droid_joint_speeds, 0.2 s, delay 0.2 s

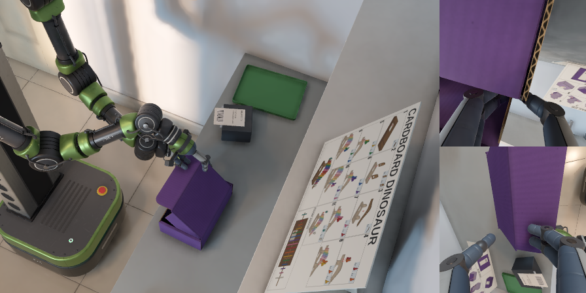R joints -33 25 92 -31 -63 -145, 661 62 987, 36 4 -93, -93 3 -36, 54, tips 0 -38 145, 12 33 145, -12 34 146. L joints -19 5 77 -83 -46 3, 691 111 881, 97 -22 -13, 20 97 -14, 0, tips 0 9 144, 12 -5 143, -12 -8 146. Torso joints 638. Base. Camera 1024 -696 2471, -18 49 -85, 91 40 4

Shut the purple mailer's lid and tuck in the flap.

[0.10, 0.39, -0.72, 0.26, -0.15, -0.10, 0.49, 0.000, 0.000, 0.000, 0.000, 0.000, 0.000, 0.000, 0.000, 0.000, 0.00, -0.01, 0.02, 0.00, 0.00, 0.00, 1.00, 0.000, 0.054, 0.022, 0.000, -0.080, 0.052, 0.000, -0.037, 0.013, 0.000, 0.000, 0.000, 0.00]
